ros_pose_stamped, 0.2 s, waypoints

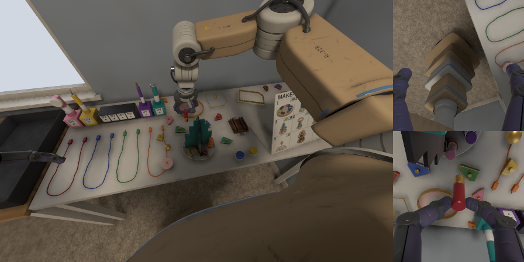R 501 -206 189, 27 -6 -96, 19 98 -1, 14, tips 0 -15 146, 0 15 146. L 310 230 321, 0 0 -100, 76 -65 0, 126, tips 0 75 146, 0 -74 147. Base. Head -29 52. Camera 87 -35 609, 54 -30 -79, -48 -88 0
right_pose: {position: {x: 0.5011, y: -0.2059, z: 0.1892}, orientation: {x: 0.095, y: 0.985, z: -0.017, w: 0.140}}
right_gripper: {position: 0.0138}
right_thumb: {thumb_x: 0.0000, thumb_y: -0.0154, thumb_z: 0.1457}
right_index: {index_x: 0.0000, index_y: 0.0151, index_z: 0.1463}
left_pose: {position: {x: 0.3099, y: 0.2300, z: 0.3205}, orientation: {x: 0.907, y: 0.420, z: -0.001, w: 0.000}}
left_gripper: {position: 0.1261}
left_thumb: {thumb_x: 0.0000, thumb_y: 0.0745, thumb_z: 0.1460}
left_index: {index_x: 0.0000, index_y: -0.0740, index_z: 0.1466}
base: {forward: 0.0000, left: 0.0000, turn_left: 0.000}
head: {pan: -0.499, tilt: 0.901}

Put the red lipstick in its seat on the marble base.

right_pose: {position: {x: 0.4897, y: -0.2418, z: 0.2168}, orientation: {x: 0.025, y: 0.993, z: -0.009, w: 0.112}}
right_gripper: {position: 0.0005}
right_thumb: {thumb_x: 0.0000, thumb_y: -0.0032, thumb_z: 0.1410}
right_index: {index_x: 0.0000, index_y: -0.0032, index_z: 0.1386}
left_pose: {position: {x: 0.3091, y: 0.2295, z: 0.3208}, orientation: {x: 0.907, y: 0.420, z: 0.000, w: 0.000}}
left_thumb: {thumb_x: 0.0000, thumb_y: 0.0746, thumb_z: 0.1460}
left_index: {index_x: 0.0000, index_y: -0.0741, index_z: 0.1465}
base: {forward: -0.0002, left: 0.0000, turn_left: 0.000}
